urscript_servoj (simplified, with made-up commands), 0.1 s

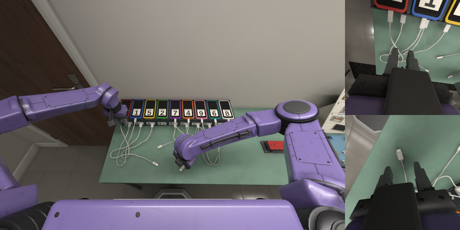R joints 86 29 64 127 -87 -84 -12, 296 -53 883, 0 0 -100, 67 74 0, 50. L joints 107 55 55 106 72 81 -157, 481 263 952, -1 0 -100, -1 -100 0, 22. Torso joints 831. Base. Head 0 55. Camera 122 0 1537, 57 0 -82, 0 -100 0
right: servoj([1.4944, 0.5034, 1.1184, 2.2104, -1.5143, -1.4580, -0.2029])
right: rq_move(120)
left: servoj([1.8727, 0.9669, 0.9610, 1.8583, 1.2488, 1.4076, -2.7337])
left: rq_move(195)
set_torso([0.831])
set_base([0.000, 0.000, 0.0000])
set_head([-0.0004, 0.9613])

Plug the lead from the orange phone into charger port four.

right: servoj([1.4507, 0.4925, 1.0969, 2.1957, -1.5729, -1.4448, -0.2544])
left: servoj([1.8682, 0.9659, 0.9603, 1.8563, 1.2479, 1.4029, -2.7321])
set_torso([0.833])
set_base([0.000, 0.000, 0.0003])
